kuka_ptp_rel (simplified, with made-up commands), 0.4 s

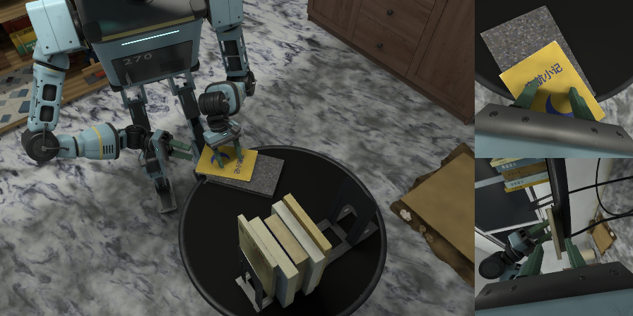R joints 66 34 -112 111 -81 -55 25, 331 17 28, 66 75 -1, 0 -1 -100, 43. L joints 36 9 -33 126 -7 -107 -139, 428 139 46, 43 7 -90, 17 -99 0, 60. Torso joints 373. Base. Camera 1188 -82 1100, -57 19 -80, 35 94 -3

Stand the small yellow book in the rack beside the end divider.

R: PTP_REL {A1 -0.16, A2 -0.35, A3 0.07, A4 -0.15, A5 0.15, A6 -0.07, A7 -0.27}
L: PTP_REL {A1 -0.17, A2 -0.05, A3 -0.31, A4 0.21, A5 -0.26, A6 -0.11, A7 0.19}
